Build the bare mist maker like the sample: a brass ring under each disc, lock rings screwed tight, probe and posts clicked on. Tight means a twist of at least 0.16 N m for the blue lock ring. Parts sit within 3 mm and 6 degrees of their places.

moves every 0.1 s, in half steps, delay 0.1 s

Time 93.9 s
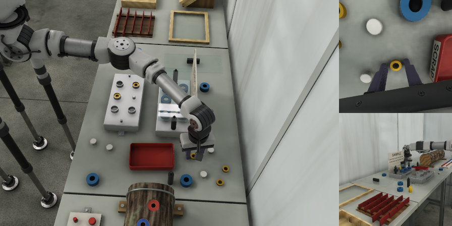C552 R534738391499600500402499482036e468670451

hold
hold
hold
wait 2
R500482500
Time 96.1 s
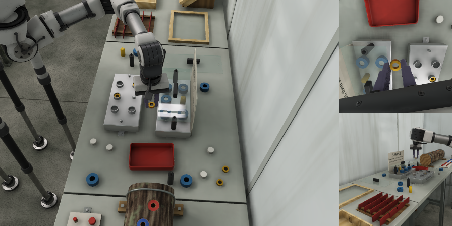C552 R492701422501600500402501482023e455648501

R420532557
R436556547
R453572535
R474566519
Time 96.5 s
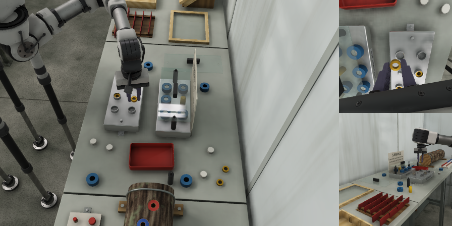C552 R476710433501600500402500482023e445651516

R489550507
R496526501
hold
hold
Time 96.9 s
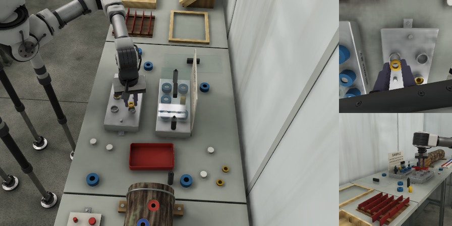C552 R474719435500600500402500482023e443656519

hold
R502516500
R502532501
R502530501
R500518500
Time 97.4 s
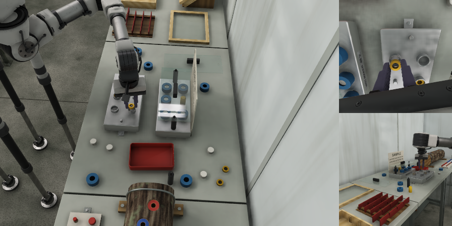C552 R474722435500600500402500482023e444657519

R500508500
R500506500
hold
R500504500500500500510
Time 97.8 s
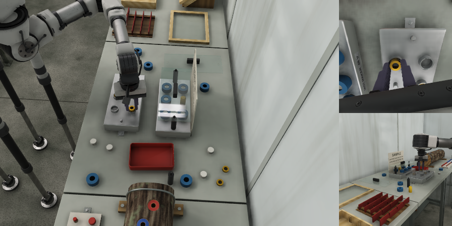C552 R474725435500600500402500482023e444659519

R500502500500500500509
hold
hold
hold
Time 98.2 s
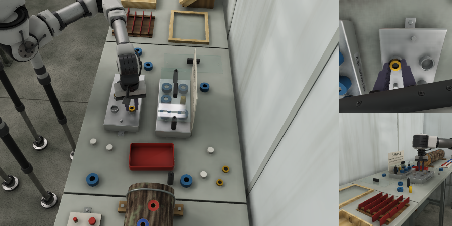C552 R474725435500600500402500482023e444659519

hold
hold
hold
R500490500
R500480500
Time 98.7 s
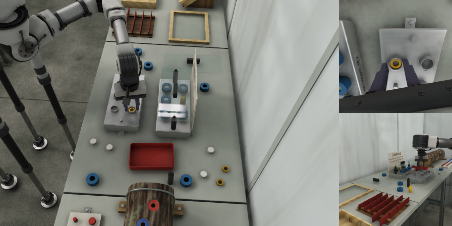C552 R474725435500600500402500482032e444659519

R500476500
R500476500
hold
R500496500
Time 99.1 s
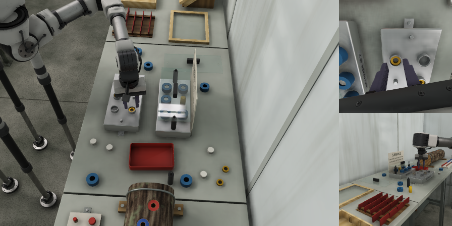C552 R474720435500600500402500482032e443656519

hold
hold
B501498500
B503492500
B507484500
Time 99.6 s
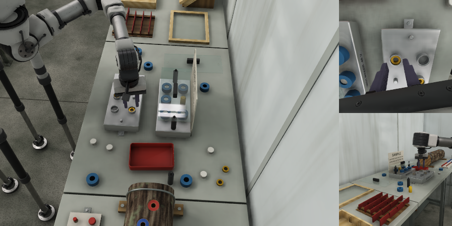C552 R474720434500600500402500482032e443656519

B511476500
B514469499
B516465499
B517463499
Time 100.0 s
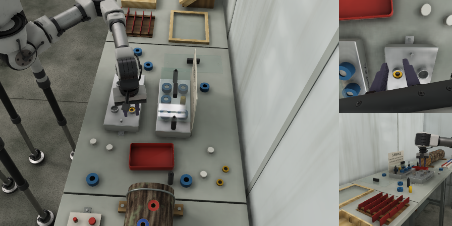C552 R475720422500600500402500482032e444656508

B517463500
B516465500
B514470500
B511476499
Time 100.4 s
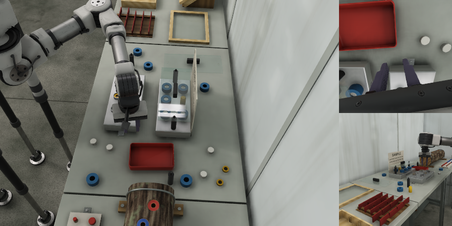C552 R476720404500600500402500482032e446656491

B507483499
B503491500
hold
hold
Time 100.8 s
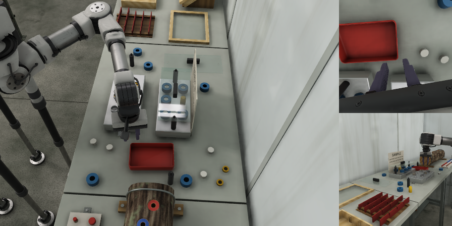C552 R477720397500600500402500482032e447656482

hold
hold
hold
hold
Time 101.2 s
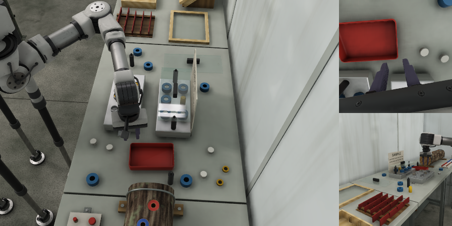C552 R477720398500600500402500482032e446656482

R502500500500500500504
R515502494500498500500
R533504485
R558508475498494499500
R577512468498492499500
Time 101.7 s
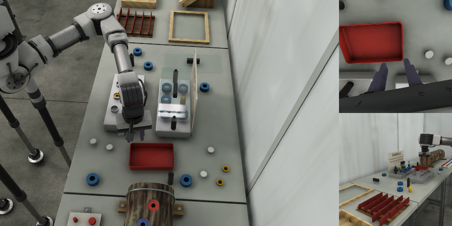C552 R482721396500600500402500481036e448656480

R590512463496490499500
R595512459496488499500
R595514459495486497500
R594514458495486497500
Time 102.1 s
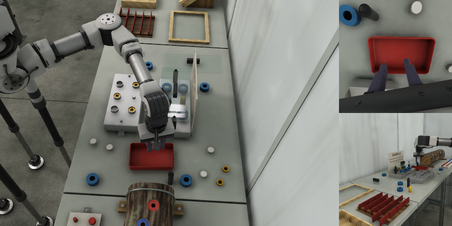C552 R501723388500600497404499473036e457659469

R597512459495486497500
R597512459495486497500
R597512459495486495500
R596512457495486495500
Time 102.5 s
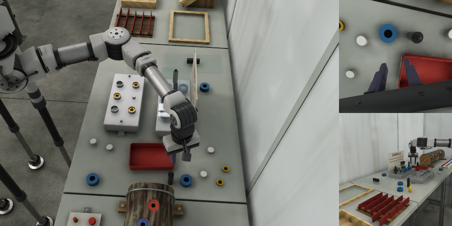C552 R522726379502600494407499462036e464663455

R597512459495486495500
R597512459497488497500
R593510460497490497500
R585508462497490495500
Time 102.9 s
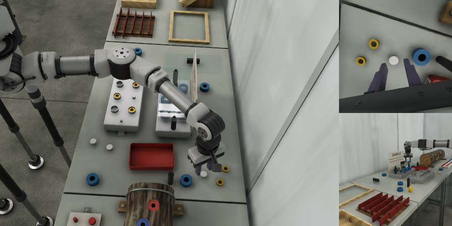C552 R542729370504600491411499454036e470666435

R567506473497492497500
R547504480
R524502490499498496500
R509500496
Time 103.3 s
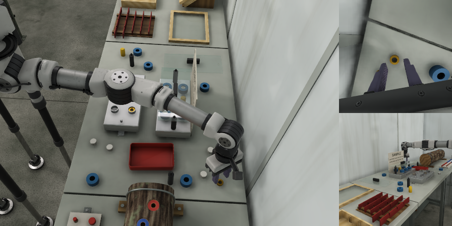C552 R555731365505599489413499450036e470669410

hold
hold
R500518500
R499534502
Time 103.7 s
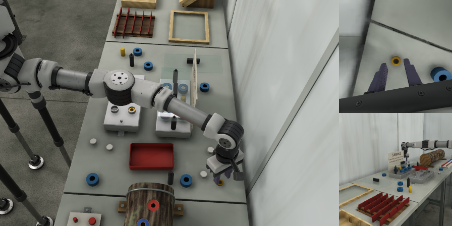C552 R555731365506599489414500449036e470669409

R499536502
R500526500
R500514498
R500508500
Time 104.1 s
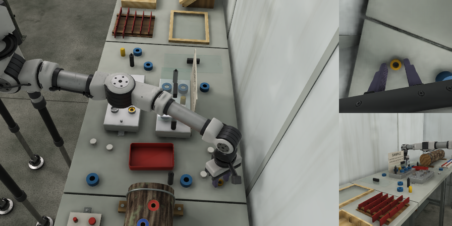C552 R555738365506599489414500450036e470672409

hold
hold
R500500500500500500484
hold
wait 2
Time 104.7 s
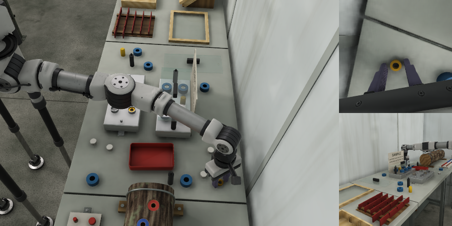C552 R555738365507599489414500449036e470673409

hold
hold
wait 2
R500482500500500500496
R500460500
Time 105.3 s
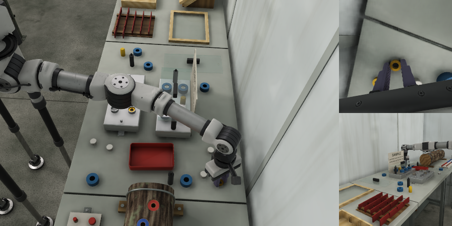C552 R555738365507599489414500449023e470673409

R500432508
R498418517
R496430540500500502500
R488456559
